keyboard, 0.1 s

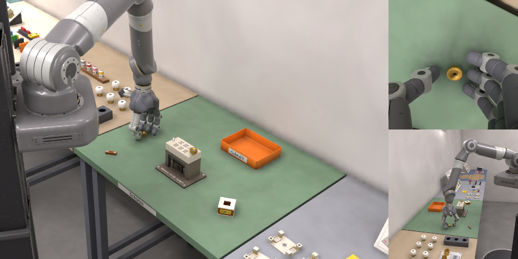R -146 1099 1780, 0 100 0, 47 0 88, 44, tips 0 -34 175, 30 28 178, 0 33 178, -30 28 178. Base. Camera 1123, 2 52 85, 100 -4 0

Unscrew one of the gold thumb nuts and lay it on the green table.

> r14 s1 thumb 0 4 0 middle 0 -2 1
